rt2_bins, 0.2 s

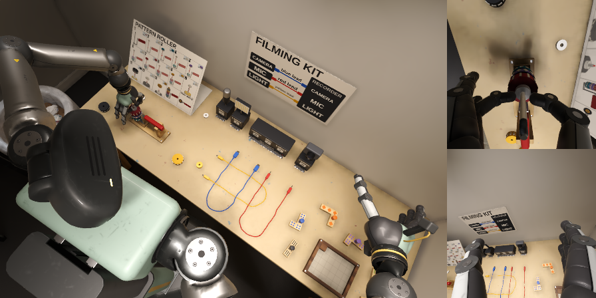R 399 -535 601, 92 9 -39, 2 -98 -20, 126, tips 0 -75 145, 23 74 147, 0 74 147, -23 74 147. L 450 395 110, 0 0 -100, 98 -19 0, 20, tips 0 21 129, 23 -78 145, 0 -16 131, -23 -78 145. Base. Camera 64 -264 1217, 36 17 -92, 52 -86 4

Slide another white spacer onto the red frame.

0 128 128 128 128 128 128 0 128 128 128 128 128 128 128 128 128 128 128 128 128 128 126 128 128 128 210 128 130 128 128 128 128 128 127 128 128 128 128 128 128 128
